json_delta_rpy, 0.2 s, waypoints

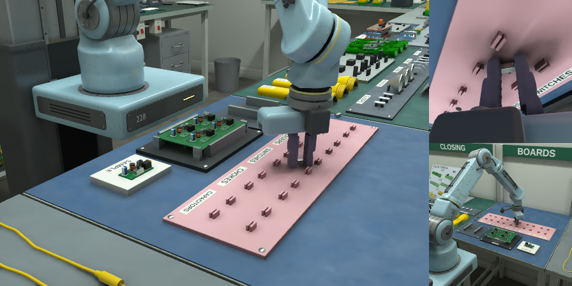R 598 -118 13, 0 0 -100, -70 -72 0, 14. Base. Camera 840 -764 319, -50 78 -38, 84 54 0

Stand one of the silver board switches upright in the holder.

{"arm": {"position": {"x": -0.3, "y": -0.4, "z": -0.2}, "rotation": {"roll": 0.0, "pitch": -0.1, "yaw": 0.0}, "grip": 0.29}, "base": {"forward": 0.2, "left": 0.3, "turn_left": 0.0}}
